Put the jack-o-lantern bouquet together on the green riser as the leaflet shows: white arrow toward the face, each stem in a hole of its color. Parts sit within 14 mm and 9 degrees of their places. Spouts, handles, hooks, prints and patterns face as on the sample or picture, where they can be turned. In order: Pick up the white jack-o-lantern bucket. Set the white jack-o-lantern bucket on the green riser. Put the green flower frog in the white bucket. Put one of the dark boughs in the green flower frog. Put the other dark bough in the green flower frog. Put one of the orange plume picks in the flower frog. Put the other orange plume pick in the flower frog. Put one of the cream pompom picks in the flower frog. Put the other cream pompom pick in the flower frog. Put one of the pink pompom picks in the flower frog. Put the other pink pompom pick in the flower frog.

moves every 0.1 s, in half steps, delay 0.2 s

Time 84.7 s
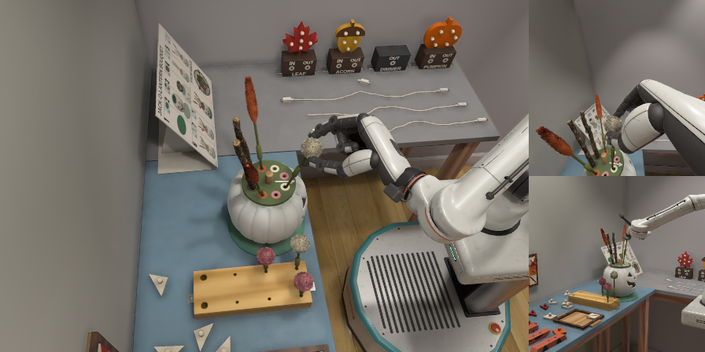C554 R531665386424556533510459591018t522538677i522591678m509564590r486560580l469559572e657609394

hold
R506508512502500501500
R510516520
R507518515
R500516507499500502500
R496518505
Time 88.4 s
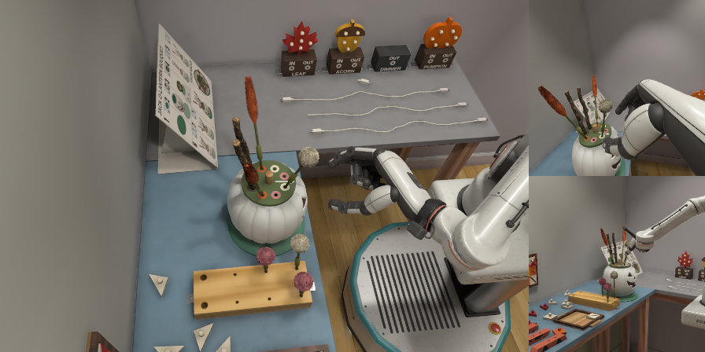C554 R543684373428564528501461592042t521523677i521610678m509562605r486557594l470556584e656609391

R476564445493488482500
R474556454493488485500
R474546471495490489500
R478534489496494492500
R488518499496496495500
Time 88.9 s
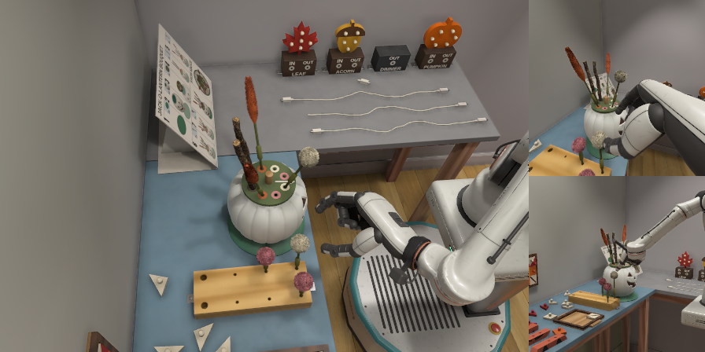C554 R538703358435573519488465593042t521523677i521610678m509562605r486557594l470556584e646612380

R496506502
hold
hold
hold
R487518508t500507500i500495500
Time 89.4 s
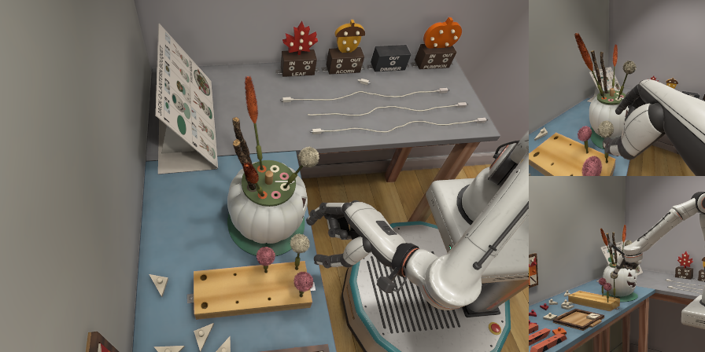C554 R535708356437576516484468593042t521523677i521610678m509562605r486557594l470556584e643613378

R473536510
R471538509
R477528508500500500500t500505500i500496500
R485516507t500505500i500496500
R494508505i500496500
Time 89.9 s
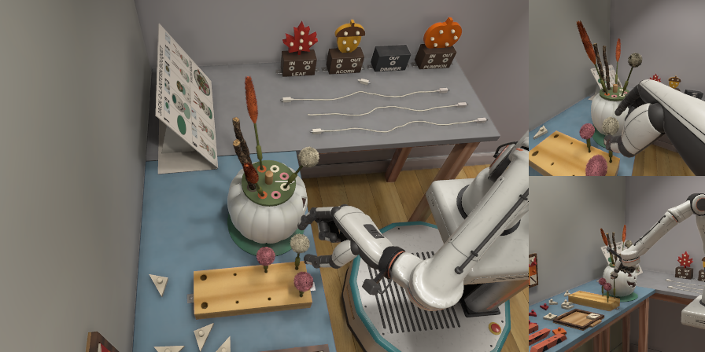C554 R530715357437576516484468593033t521529677i521605678m509562605r486557594l470556584e639615375

Rt500504500i500496500
Rt500504500i500496500
R502498501t500504500i500496500
Rt500504500i500496500
Rt500504500i500495500
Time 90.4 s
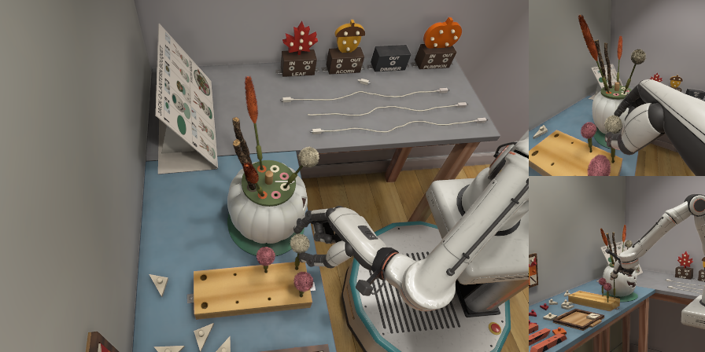C554 R528717358437576516484468593024t521536677i522599678m509562605r486557594l470556584e636616373

Rt500504500
Rt500505500i500495500
Rt500501500i500499500
Rt500505499i500494499m500500499r500500498l500500499
Rt501509497i501490497m500500495r500500496l500500496
Rt501512497i501487497r500500496l501500496
Rm500500495r500500496l501501496
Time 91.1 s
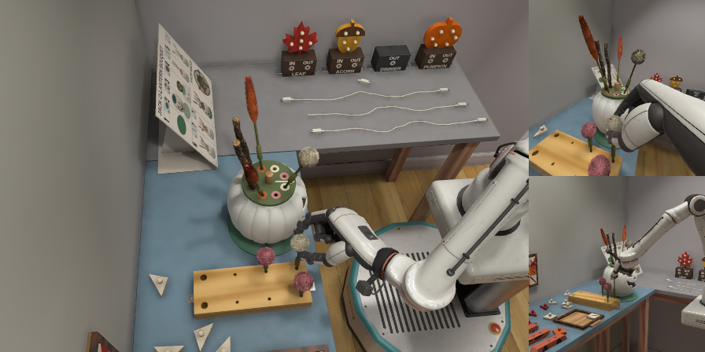C554 R528717357437576516484468593017t521540677i522595678m509562605r486557594l470556584e636616373

Rt501513497i501488497m500500496r500500496l501501496
Rm500500496r500500496
Rm500500496r500501496l500501497
Rm500500496r500501496l500501497
Rm500500496r500501496l500501497
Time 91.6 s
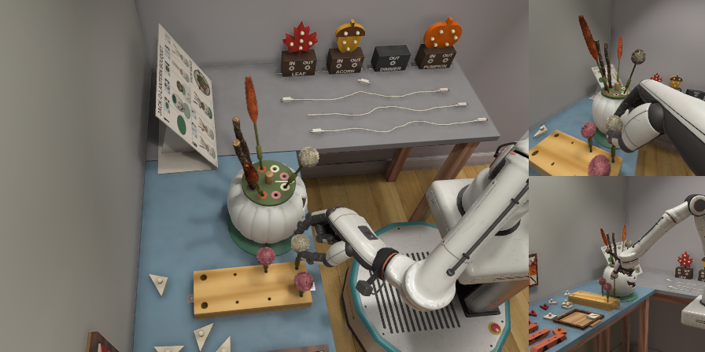C554 R528717357437576516484468593016t521541677i521593678m509562597r486557587l470557578e636616373

R500496503m500500496r499501496l500501497
R500488503
R500476503m500501497r499502498l500501498
R503458502
R503446502
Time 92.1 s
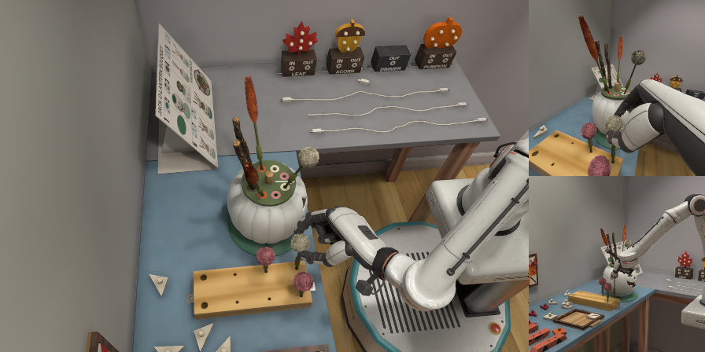C554 R528716358438576516484468593016t521541677i521593678m510562591r486558581l469558573e637616374

R500448503m500501499r500502499
R500460503
R500476503
R500490503
R500496503
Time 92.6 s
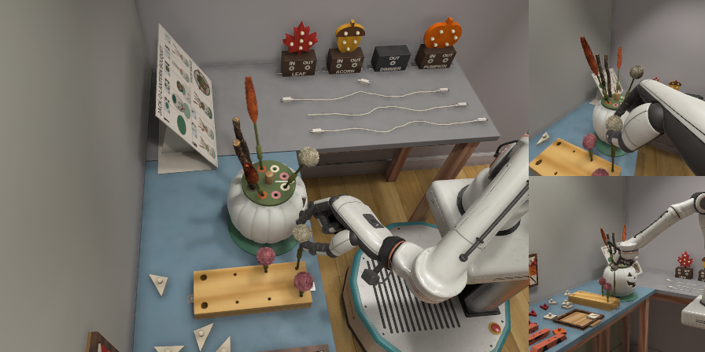C554 R528705358438577516484468593016t521541677i521593678m510564589r486561580l469559572e642613378

hold
hold
hold
R495458514499502502500
R487416525495504504500
R482400534492506504500
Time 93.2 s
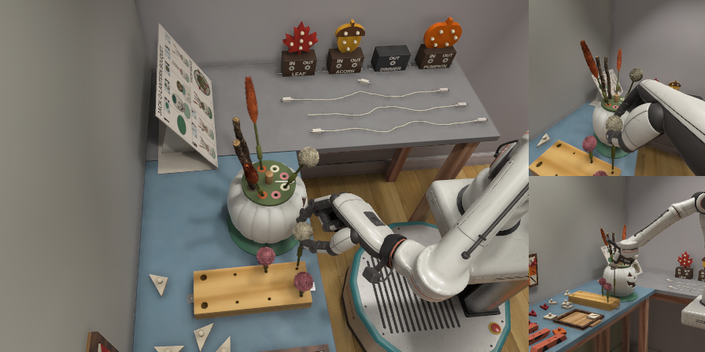C554 R528703358438577516484468593017t521541677i521593678m510564589r486561580l469559572e642613379

R480404537492506507500
R480412547492506507500
R482416559491508509500
R486428569491508509500
R491436580492506507500
